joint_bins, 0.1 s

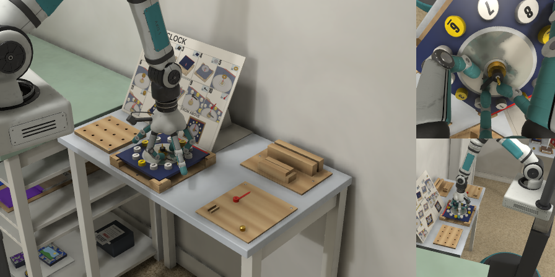R joints -7 50 116 0 14 2, 493 55 38, 0 0 -100, 100 9 0, 36, tips 0 -26 133, 113 -37 129, 15 21 133, -15 21 133, -111 -36 131. Torso joints 787. Base. Camera -260 -1207 923, 50 71 -49, 81 -58 -1

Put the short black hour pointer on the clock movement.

128 128 128 128 128 128 58 128 128 128 128 128 128 128 128 128 128 128 128 128 128 128 128 128 128 128
